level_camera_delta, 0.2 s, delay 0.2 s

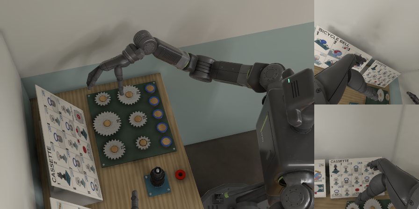R -167 1387 914, -21 72 -66, -97 -22 8, 96, tips 15 -12 123, 21 106 124, 4 106 125, -13 107 122, -28 104 102. L -93 1288 443, -35 34 87, 79 -39 47, 96, tips 15 12 123, 21 -106 124, 4 -106 125, -13 -107 122, -28 -104 102. Base. Camera 1703, 1 85 52, 100 -1 0

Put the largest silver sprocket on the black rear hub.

R493552506531478499500 L500500500500500500500 B500500500
